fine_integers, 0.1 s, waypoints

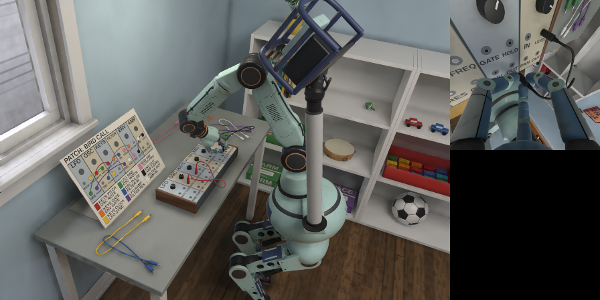R 268 -149 846, -56 -42 -71, -54 -45 71, 12, tips 0 -20 148, 12 3 147, -10 2 146. Base. Camera 166 1193 1787, 6 -81 -58, -99 -12 7
26792,-14870,84576,21732,-10366,-4608,1232,0,-1974,14778,1211,301,14706,-1010,183,14596,0,0,0

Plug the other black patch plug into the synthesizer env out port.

26818,-15068,83573,21660,-10480,-4281,0,0,-1843,14745,-385,-120,13932,609,-250,13733,-43,-10,0
